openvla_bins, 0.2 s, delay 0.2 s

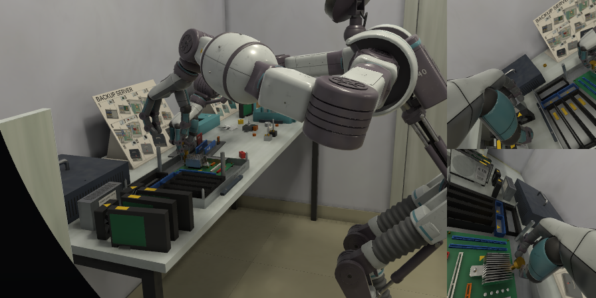R -140 3 1636, -3 96 28, -80 15 -58, 3, tips 10 42 153, 33 74 155, 9 55 87. L -149 -54 1266, 3 96 29, 92 9 -39, 63, tips 22 -17 153, 30 -99 154, 6 -100 154. Base. Camera 1325, -4 -96 -29

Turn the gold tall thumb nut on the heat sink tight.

128 128 128 128 128 128 1 128 125 129 126 132 129 128 128 128 128 128 128 128 128 128 134 128 128 128 128 128 128 128 128 128 128 128 128
